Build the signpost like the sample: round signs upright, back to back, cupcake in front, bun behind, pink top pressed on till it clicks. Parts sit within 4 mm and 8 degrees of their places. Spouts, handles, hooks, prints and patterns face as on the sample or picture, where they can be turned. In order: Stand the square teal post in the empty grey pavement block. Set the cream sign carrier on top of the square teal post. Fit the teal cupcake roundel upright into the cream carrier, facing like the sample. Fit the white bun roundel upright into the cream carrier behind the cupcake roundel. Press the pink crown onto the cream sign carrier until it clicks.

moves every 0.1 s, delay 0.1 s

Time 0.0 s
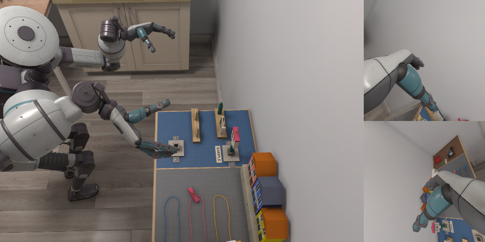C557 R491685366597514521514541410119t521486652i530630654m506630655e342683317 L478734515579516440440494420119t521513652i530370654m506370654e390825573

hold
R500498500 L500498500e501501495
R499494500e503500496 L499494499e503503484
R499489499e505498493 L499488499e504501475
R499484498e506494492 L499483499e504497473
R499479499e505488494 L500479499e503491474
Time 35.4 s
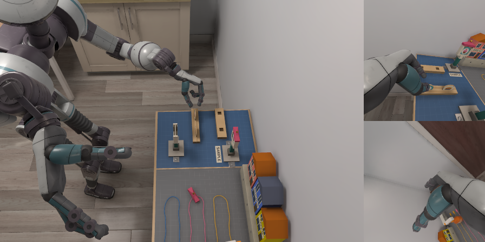C557 R468628296595514473470541414119t521486652i530630654m506630655e319635309 L517783461513574434402499479008t521462653i524422655m509446593e410794566

hold
L500500500
hold
hold
hold
L500504497
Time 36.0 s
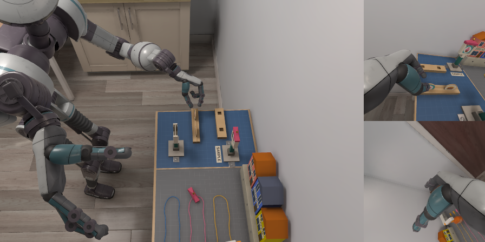C557 R468628296595514473470541414119t521486652i530630654m506630655e319635309 L517784461514575435402499478008t521462653i524422655m509446593e410793567

L500508493
L500512490499501499500
L500513489t500499500i500502500
L499512489t500500501i500501500
L500509491t500496499i500505498m500500499
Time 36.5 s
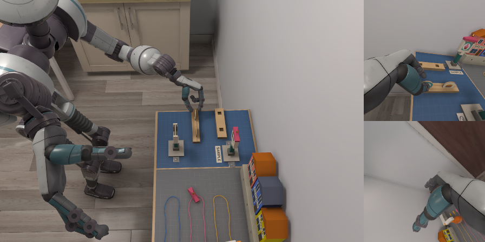C557 R468628296595514473470541414119t521486652i530630654m506630655e319635309 L517789457513574434402499479007t521462653i524423655m509446593e408795564

Lt500499500i500502500m500500501
L500502499t500499500
Lt501495499i501504499m500500499
Lt500499500i500501500m499500500
Lt500497500i500503500
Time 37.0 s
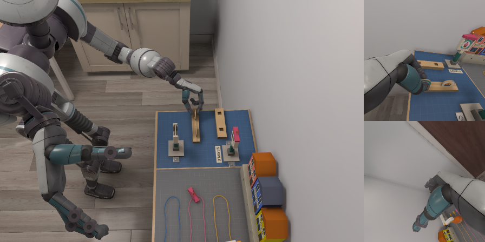C557 R468628296595514473470541414119t521486652i530630654m506630655e319635309 L517791456514574434402499479001t522458653i524427654m509446592e408797562

Lt500498501m500500501
Lt499497500i500504500
Lt500496500i501504500
Lt500495500i501504500
Lt500496500i501504500
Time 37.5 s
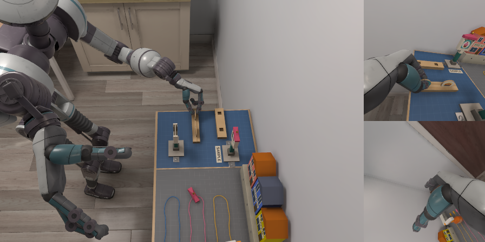C557 R468628296595514473470541414119t521486652i530630654m506630655e319635309 L517791456514574434402499479000t522454653i525431655m509446593e408797562

Lt500498500i500503500
Lt500496498i500505498m500500499
Lt501490496i502510496m500501496
Lt501485494i502514494
Lm500500496
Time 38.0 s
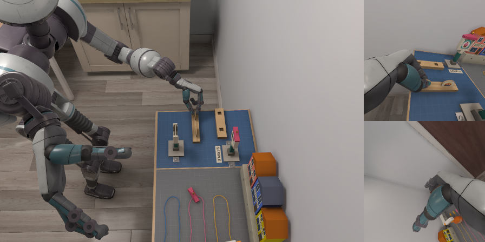C557 R468628296595514473470541414119t521486652i530630654m506630655e319635309 L517791456514574434402499479000t522452653i525433655m509446591e408797562

Li502513495m500500496
Lt502487496m500500496
Lm500500496
Lm500500496
hold
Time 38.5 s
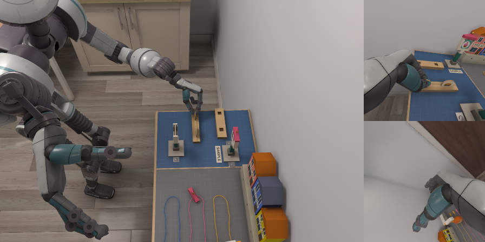C557 R468628296595514473470541414119t521486652i530630654m506630655e319635309 L517791456514574434402499479000t521452653i525434654m509446585e408797562

L500498500m500500496
L500495500
L500492500
L500488500m500499498
L502484497
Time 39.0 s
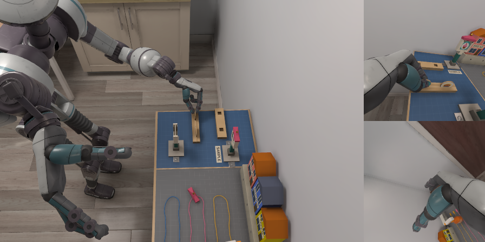C557 R468628296595514473470541414119t521486652i530630654m506630655e319635309 L517789456514574434402499479000t521452653i525434654m509446580e408796562

L504480491
L504477483
L504474474
L502473466501499500500e529500469
L500472459e531499463
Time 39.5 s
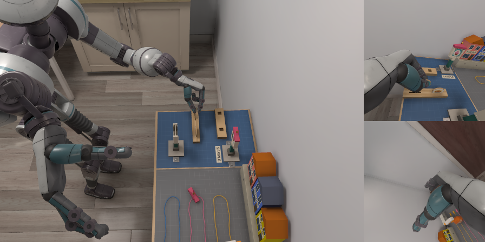C557 R468628296595514473470541414119t521486652i530630654m506630655e319635309 L518777448514574434402499479000t521452653i525434654m509445579e417796555

L495469457e530499459
L489467456e528499457
L482465458e525498458
L476465461e522497459
L470466466e518497462
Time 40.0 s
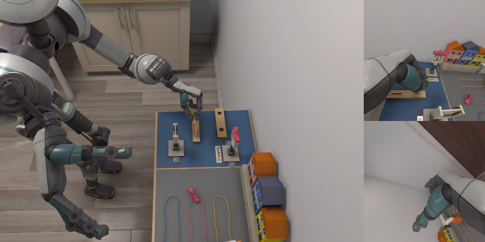C557 R468628296595514473470541414119t521486652i530630654m506630655e319634309 L513761426515574434402500478000t521452653i525434654m509445579e431795534

L466466471500499500500e518494467
L466471477e524487483
L469480483e521487491
L475490490e514491497
L480495493e512490504
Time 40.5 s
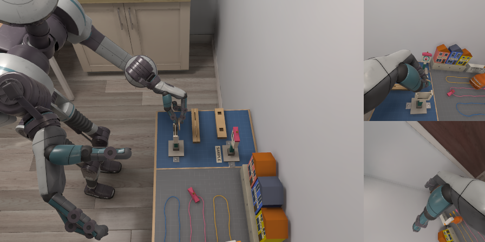C557 R468628296595514473470541414119t521486652i530630654m506630655e319635309 L496747414516574435403500477000t521452653i525434654m509445579e441791521

L487501497e510491511
L494506499e503496510
L499507500
L501504500
hold
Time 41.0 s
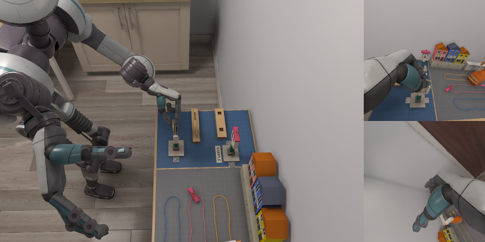C557 R468628296595514473470541414119t521486652i530630654m506630655e319635309 L491748412515574435403500477000t521452653i525434654m509445579e444789524

hold
hold
L500501500500499501500
L501502499500498503500
L502503498500498503500
L502504499
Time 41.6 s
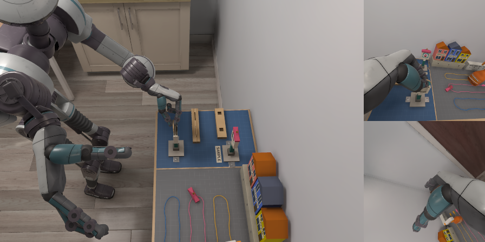C557 R468628296595514473470541414119t521486652i530630654m506630655e319635309 L492749412514574435403497476000t521452653i525434654m509445579e444789523

L500504500
L500504500
L500504500
L500505500
L500506500500500499500
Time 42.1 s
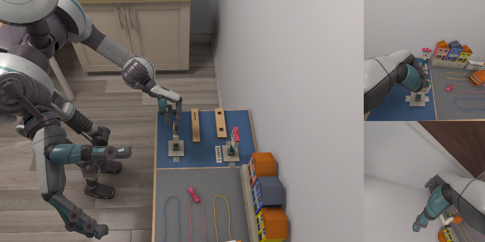C557 R468628296595514473470541414119t521486652i530630654m506630655e319635309 L492751412514575435403497475000t521452653i525434654m509445579e443790523

L500506500
L500506500500500499500
L501505500
L501506500500500499500
L500505500
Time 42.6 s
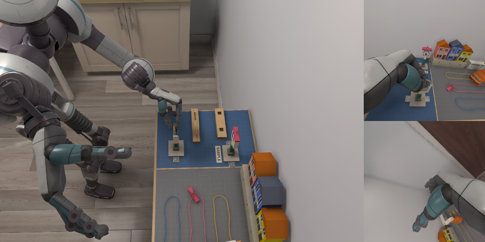C557 R468628296595514473470541414119t521486652i530630654m506630655e319635309 L492754412515574435403498475000t521452653i525434654m509445579e441791525

L500506500
L500505500499500499500
L500506500e498501507
L499506500e499500506
L500506500e498501504
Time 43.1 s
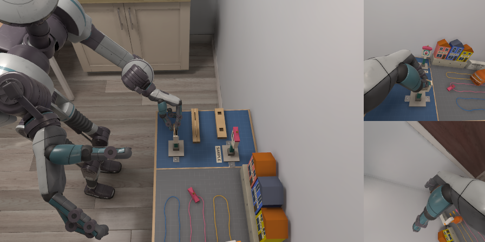C557 R468628296595514473470541414119t521486652i530630654m506630655e319635309 L492757412516574434403499475000t521452653i525434654m509445579e439792527

L500506500e496502503
L500506501e496502503
L500506501e496502503
L500506500
L500505500500500499500
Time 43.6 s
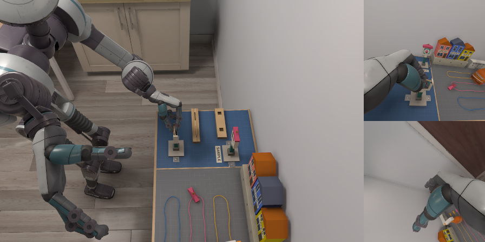C557 R468628296595514473470541414119t521486652i530630654m506630655e319635309 L492760412516574434403499475000t521452653i525434654m509445579e437793529

L499504500
L500499500
L500499499500500501500
hold
hold
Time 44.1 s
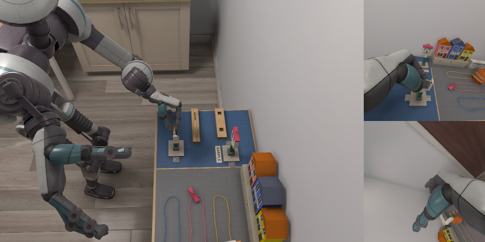C557 R468628296595514473470541414119t521486652i530630654m506630655e319635309 L492760412516574434403499475000t521452653i525434654m509445579e437793529

hold
L500500500
Lt501492498i501507498
Lt500499500i500501500
Lt500501500i500499500
L500500500501500500500
Lt500501499i500499499
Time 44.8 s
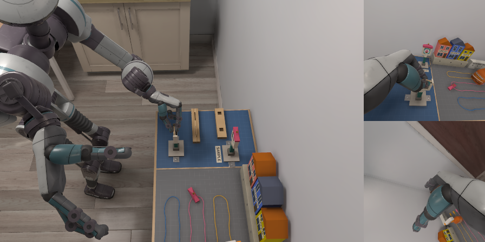C557 R468628296595514473470541414119t521486652i530630654m506630655e319635309 L492760412516574434403499475000t521453653i525432655m509445579e437793529

hold
Lt500505500i499495500
Lt501506500i499493500m500499504
Li499492501m500501505
Lt500502501i499496501m500501510
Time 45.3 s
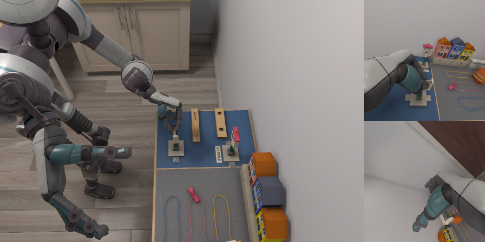C557 R468628296595514473470541414119t521486652i530630654m506630655e319635309 L492760412516574435403500475000t521457653i524428654m509445580e437793529

Lm500500506
Li500501500m500499505
Lm500500503
Lm500500503
Lm500500503
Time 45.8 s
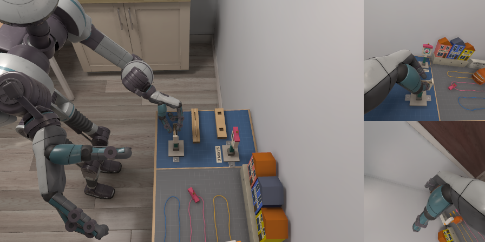C557 R468628296595514473470541414119t521486652i530630654m506630655e319635309 L492760412516574435403500475004t521460654i524425655m509446590e437793529

hold
Lm500500502
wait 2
L500497501
L499493502t500501500i500499500
L499489504t500503500i500497500
L500487506
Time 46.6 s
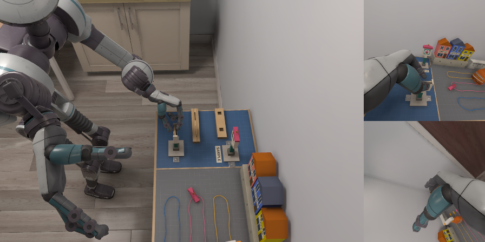C557 R468628296595514473470541414119t521486652i530630654m506630655e319635309 L492758413516574435403499475005t521460654i524424655m509446593e438793528

L504485509501500500500
L509485513503501500500
L517488518506501500500e519484510
L524493521508501500500e521481514
L530502523511500501500e519481517
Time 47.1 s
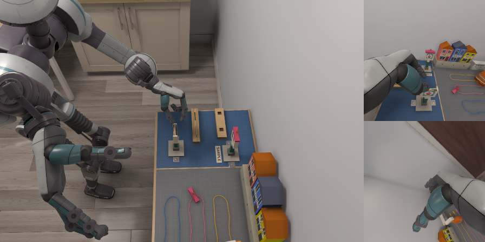C557 R468628296595514473470541414119t521486652i530630654m506630655e319635309 L497751419516578439403501476008t521462654i524422655m509446593e443789530

L533512523513500501500e515483518
L531522521514501501500e511486518
L527532518514501501500e506490517
L521539512514501500500e502494513
L516542508513501500500e499497510
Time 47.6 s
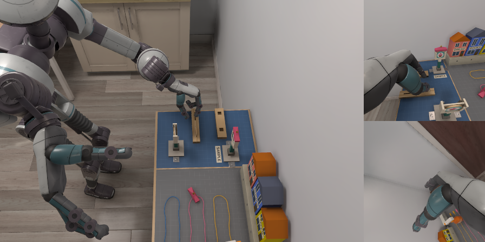C557 R468628296595514473470541414119t521486652i530630654m506630655e319635309 L512762430514590458403505478008t521462654i524422655m509446593e450781538

L511542505511501500500
L508535504509500500500
L505526502507500500500
L503518500505500500500
L501510500
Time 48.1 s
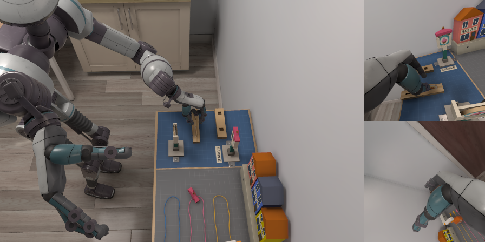C557 R468628296595514473470541414119t521486652i530630654m506630655e319635309 L517780433514596474402508480008t521462654i524422655m509446593e449781541

L500503500
hold
hold
hold
L500505499
L500511497
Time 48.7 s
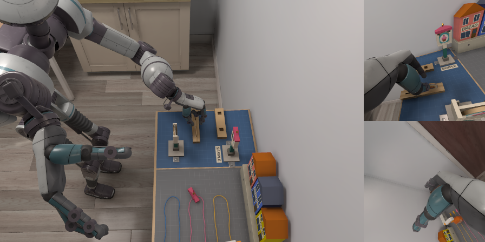C557 R468628296595514473470541414119t521486652i530630654m506630655e319635309 L517782433514596475402509480008t521462654i524422655m509446593e449781541

L499516496e496503501
L500517496499500500500t500496500i500502500
L500515497
L499512497t501492498i501506498m500500498
L500506498t500499500i500502500m499500500
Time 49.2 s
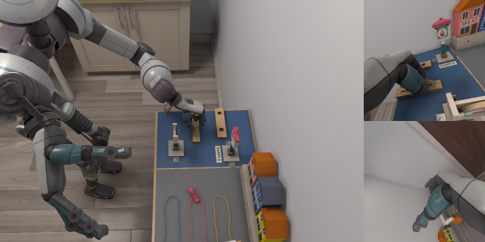C557 R468628296595514473470541414119t521486652i530630654m506630655e319635309 L517789431513596475402508480005t521460654i524423655m509446593e447783541

hold
Lm500500501
Lt500499500
Lt500495500i500504500
Lt500494500i500505500
Lt500494500i501505500
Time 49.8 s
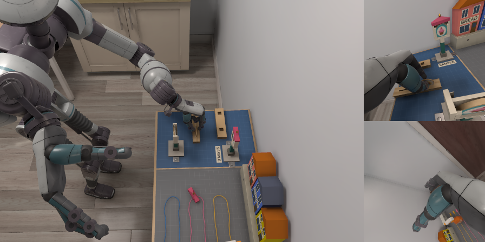C557 R468628296595514473470541414119t521486652i530630654m506630655e319635309 L517790431514596474402509480000t521456654i524427655m509446593e446783541

Lt500494500i501506500
Lt500495500i501505500
Lt500499499i500502499
Lt501493497i501507497m500500498
L500501500t501488495i502512495m500501496
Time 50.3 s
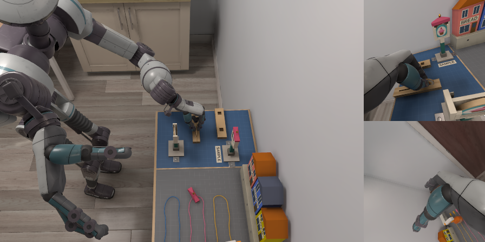C557 R468628296595514473470541414119t521486652i530630654m506630655e319635309 L517790431514596474402509480000t521452654i525431655m509446593e446783541

Lt502484494i503515494
Lm500500496
Li502514495m500500496
Lm500500496
Lm500500496
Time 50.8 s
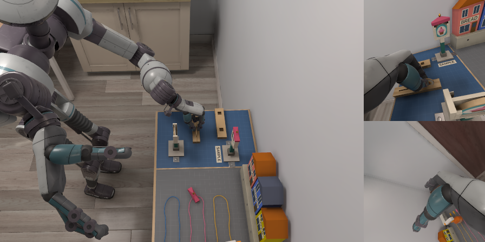C557 R468628296595514473470541414119t521486652i530630654m506630655e319635309 L517790431514596474402509480000t522450653i525432655m509446587e446783541

hold
Lt502486495m500500496
L500497500
L500493500m500500496
L500489500
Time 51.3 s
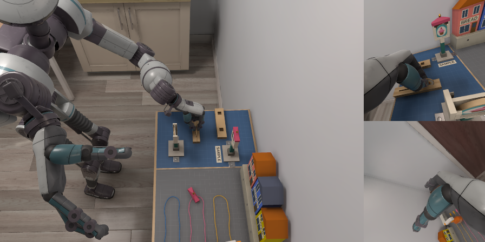C557 R468628296595514473470541414119t521486652i530630654m506630655e319635309 L517790431514596474402509480000t521450653i525432655m509446581e446783541

L500486500m500499498
L500483499500504500500
L500480498500509500500e511488507
L501480497500515501500
L502480497500520501500
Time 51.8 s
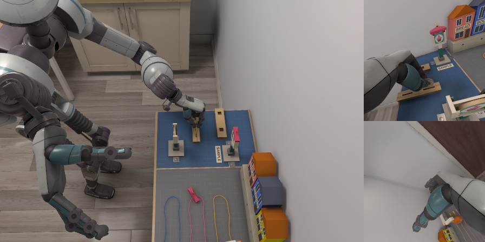C557 R468628296595514473470541414119t521486652i530630654m506630655e319635309 L517781430512596474401509488000t521450653i525432655m509445579e449781541

L502481495500526501500
L502480494500530500500
L501480493499533500500e513474523
L501481493499534501500
L501481493499535501500
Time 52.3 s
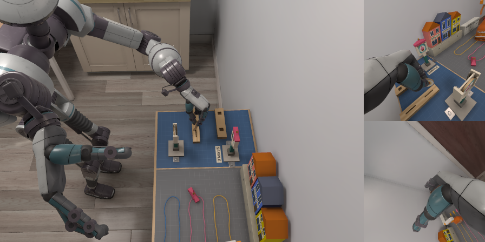C557 R468628296595514473470541414119t521486652i530630654m506630655e319635309 L517771427498596473408508537000t521450653i525432655m509445579e456770550

L501482492499535501500
L500482491498534501500
L498483490499534501500
L497484489499535501500
L496484488499535501500
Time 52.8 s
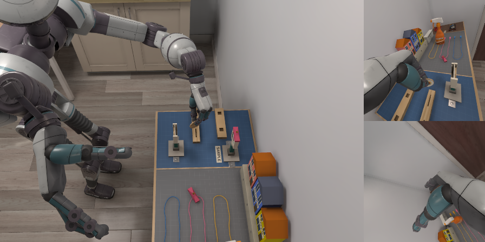C557 R468628296595514473470541414119t521486652i530630654m506630655e319635309 L515762423483596480445508583000t521450653i525432655m509445579e465758552

L494486488499534501500
L493487487500534501500
L491488486500535501500
L489488486500535501500
L488490486500534501500
